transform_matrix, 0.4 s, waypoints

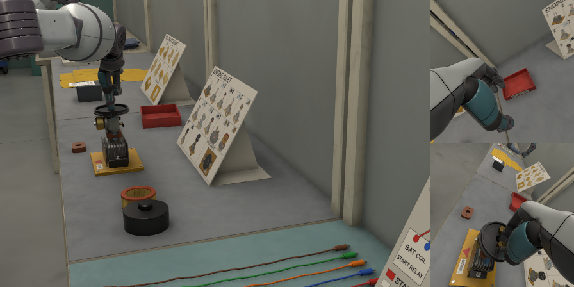R 591 -108 201, -1 1 -100, 27 96 0, 2, tips 22 42 153, 24 75 155, 9 54 90. L 608 360 314, 0 0 -100, -100 0 0, 70, tips 21 -13 153, 34 -103 155, 9 -103 154. Base. Camera 382 -1827 628, 28 91 -31, 95 -31 -3
right matrix: -0.962 0.274 -0.011 0.591 0.274 0.962 0.006 -0.108 0.012 0.003 -1.000 0.201; gripper: 0.002; thumb: 0.022 0.042 0.153; index: 0.024 0.075 0.155; middle: 0.009 0.054 0.090
left matrix: 0.001 -1.000 -0.002 0.608 -1.000 -0.001 0.003 0.360 -0.003 0.002 -1.000 0.314; gripper: 0.070; thumb: 0.021 -0.013 0.153; index: 0.034 -0.103 0.155; middle: 0.009 -0.103 0.154
base: 0.000 0.000 0.000

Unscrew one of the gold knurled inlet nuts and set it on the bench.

right matrix: -0.993 -0.114 -0.009 0.593 -0.114 0.993 0.002 -0.107 0.008 0.003 -1.000 0.201; gripper: 0.000; thumb: 0.024 0.065 0.145; index: 0.028 0.051 0.146; middle: 0.009 0.054 0.084
left matrix: 0.001 -1.000 -0.002 0.607 -1.000 -0.001 0.003 0.360 -0.003 0.002 -1.000 0.314; thumb: 0.022 -0.012 0.153
